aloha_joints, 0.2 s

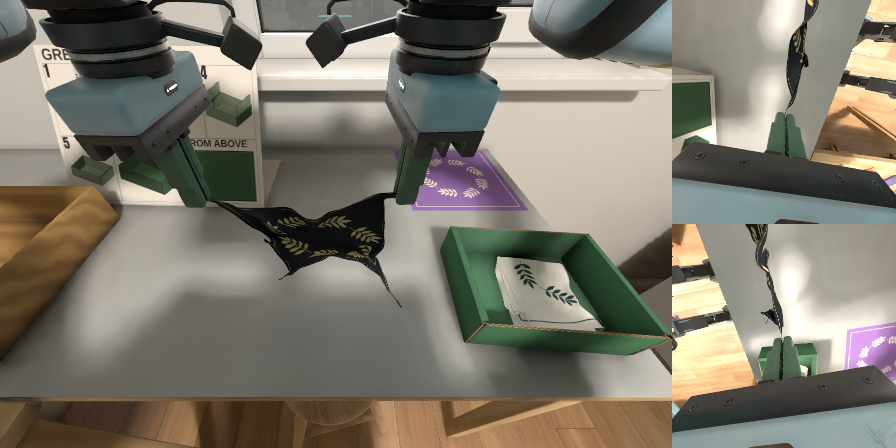R joints 149 25 -83 100 113 -102 -14, 462 -77 978, 0 0 -100, 100 6 0, 2. L joints 148 37 -83 107 114 -104 -19, 459 154 977, -1 0 -100, -100 5 0, 2. Torso joints 251. Base. Head 0 46. Camera 241 0 1153, 70 0 -72, 0 -100 0
[2.592, 0.650, -1.440, 1.863, 1.987, -1.816, -0.330, 0.02, 2.593, 0.432, -1.440, 1.750, 1.978, -1.784, -0.240, 0.02, 0.251, 0.000, 0.000, 0.000, -0.001, 0.799]

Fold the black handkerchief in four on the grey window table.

[2.598, 0.614, -1.442, 1.743, 1.969, -1.851, -0.391, 0.02, 2.603, 0.394, -1.446, 1.624, 1.964, -1.816, -0.306, 0.00, 0.252, 0.000, 0.000, 0.000, -0.001, 0.798]
